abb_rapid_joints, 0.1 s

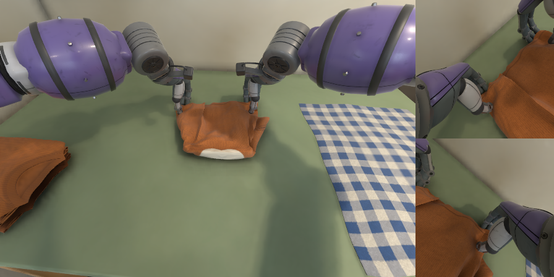R joints 135 27 -107 82 69 -54 57, 678 -70 818, 0 0 -100, 99 15 0, 34, tips 15 21 124, 21 70 125, 4 71 125, -12 70 122. L joints 125 39 -92 91 62 -62 51, 654 127 816, 0 0 -100, -99 16 0, 32, tips 15 -23 124, 21 -70 125, 4 -70 125, -13 -70 122. Torso joints 262. Base. Head 6 46. Camera 207 8 1145, 69 7 -72, 10 -100 0
T_ROB_R: MoveAbsJ [135.3,26.9,-107.3,81.9,68.7,-54.0,57.3], vmax, fine, tool0;
T_ROB_R: g_MoveTo 34.2;
T_ROB_R: Set_thumb [14.8,21.5,124.2];
T_ROB_R: Set_index [20.8,70.3,125.2];
T_ROB_R: Set_middle [3.9,71.1,125.3];
T_ROB_R: Set_ring [-12.4,70.4,121.6];
T_ROB_L: MoveAbsJ [125.4,39.3,-92.0,91.3,61.6,-61.6,50.6], vmax, fine, tool0;
T_ROB_L: g_MoveTo 31.6;
T_ROB_L: Set_thumb [14.7,-23.2,124.2];
T_ROB_L: Set_index [21.1,-69.6,125.2];
T_ROB_L: Set_middle [4.2,-70.0,125.2];
T_ROB_L: Set_ring [-12.6,-69.8,121.6];
Set_torso [261.5];
Set_base [0.0,0.0,0.0];
Set_head [5.7,45.9];

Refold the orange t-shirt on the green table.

T_ROB_R: MoveAbsJ [135.0,26.9,-107.5,81.9,68.1,-53.7,57.6], vmax, fine, tool0;
T_ROB_R: g_MoveTo 9.6;
T_ROB_R: Set_thumb [16.8,40.5,119.2];
T_ROB_R: Set_index [20.7,59.3,122.2];
T_ROB_R: Set_middle [3.9,65.1,123.3];
T_ROB_R: Set_ring [-12.5,65.2,121.6];
T_ROB_L: MoveAbsJ [125.1,39.3,-92.1,91.2,61.2,-61.2,50.7], vmax, fine, tool0;
T_ROB_L: g_MoveTo 5.9;
T_ROB_L: Set_thumb [16.7,-43.2,119.2];
T_ROB_L: Set_index [21.1,-59.6,122.2];
T_ROB_L: Set_middle [4.2,-64.0,123.2];
T_ROB_L: Set_ring [-12.6,-64.8,121.6];
Set_base [0.0,0.1,0.0];
Set_head [5.6,45.8];
